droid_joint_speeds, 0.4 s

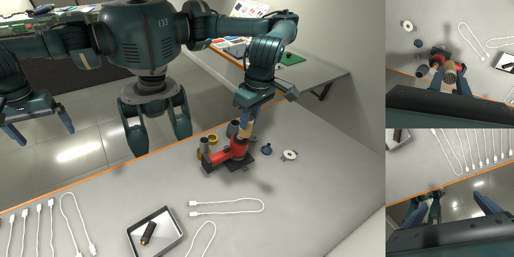R joints 124 83 -111 126 -79 98 -137, 332 -348 268, 0 0 -100, 0 -100 0, 110. L joints 98 41 -89 93 -84 96 -113, 493 196 263, 0 1 -100, 26 -97 0, 29. Torso joints 429. Base. Camera 824 -105 642, -67 26 -69, 37 93 -1

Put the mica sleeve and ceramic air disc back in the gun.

[0.00, 0.00, 0.00, -0.01, 0.00, 0.00, -0.01, 0.00, -0.03, 0.48, 0.00, 0.62, -0.01, -0.03, 0.13, 0.78, 0.000, 0.000, 0.000, 0.000]
